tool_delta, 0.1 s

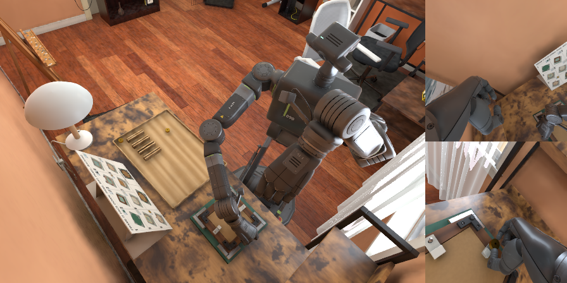R 225 1090 320, 0 100 0, 88 0 -48, 11, tips 17 28 107, 17 65 108, 6 43 74, -10 40 66, -22 39 60. L 175 524 258, 0 100 0, 75 0 66, 6, tips 17 -32 106, 18 -62 108, 6 -43 74, -10 -41 66, -22 -39 59. Base. Camera 1145, 7 81 59, 100 -8 0

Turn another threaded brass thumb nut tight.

R501502501499500476497t500500500i501497500m500500499r500500500l500500500 L499500500500500500499t500500501i500500500m500500500r500500500l500500500 B500500500
